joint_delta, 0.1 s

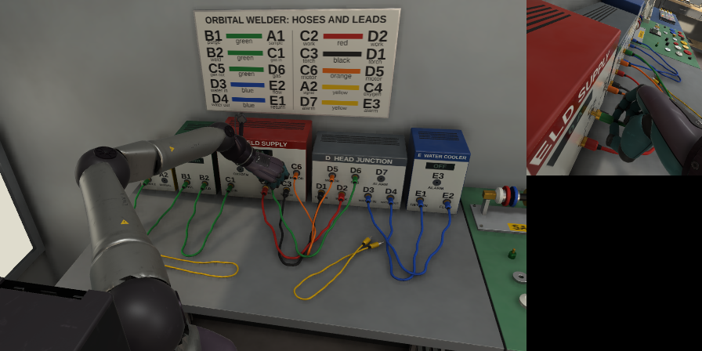R joints -36 83 -72 61 39 50 92, 750 -34 92, 38 0 -93, 0 -100 0, 0, tips 16 36 106, 19 56 108, 6 45 66, -10 42 58, -22 41 53. Torso joints 693. Base. Camera -269 -260 761, 83 21 -53, 21 -98 -5

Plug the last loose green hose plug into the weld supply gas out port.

R504501498488499505503500t502505498i501494497m500500498r500500499l500500500 B500500500
